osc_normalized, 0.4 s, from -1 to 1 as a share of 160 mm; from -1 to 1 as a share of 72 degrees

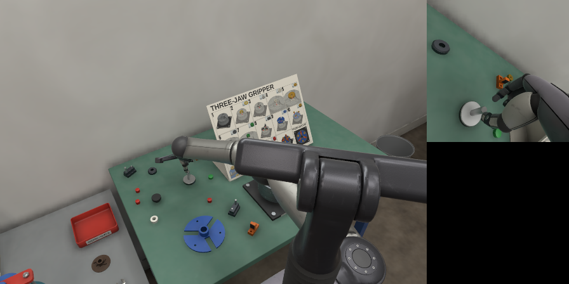R 698 -73 929, 0 0 -100, 87 -49 0, 14, tips 13 21 104, 13 57 106, 5 37 62, -9 34 55. Base. Camera -79 202 1721, 69 -35 -64, -49 -87 -5

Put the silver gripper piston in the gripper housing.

[-0.006, 0.000, -0.121, -0.005, -0.007, 0.000, 0.66, 0.000, 0.000, 0.000, 0.000, 0.000, 0.000, 0.000, 0.000, 0.000, 0.000, 0.000, 0.000, 0.000, 0.000, 0.000]
